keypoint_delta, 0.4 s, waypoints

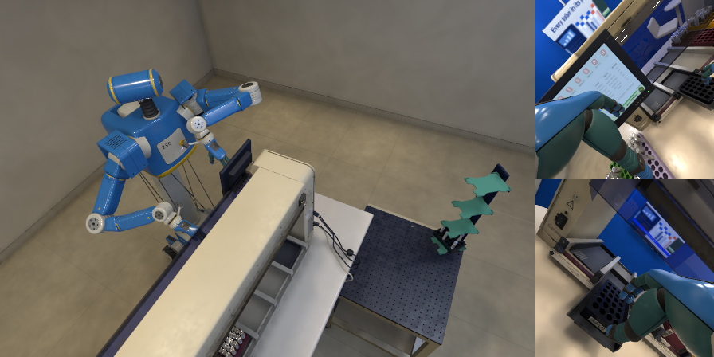R -430 1294 759, 24 96 -14, 83 -28 -48, 52, tips 15 12 125, 24 78 125, 6 81 125. L -315 1077 1012, 0 100 0, -81 0 59, 96, tips 15 12 123, 21 -106 124, 4 -106 125. Base. Camera 1693, -7 76 65, 100 9 0

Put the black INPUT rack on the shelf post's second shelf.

R510522501513496493489504506t500507500i500494500m500492500 L500500500 B500500500
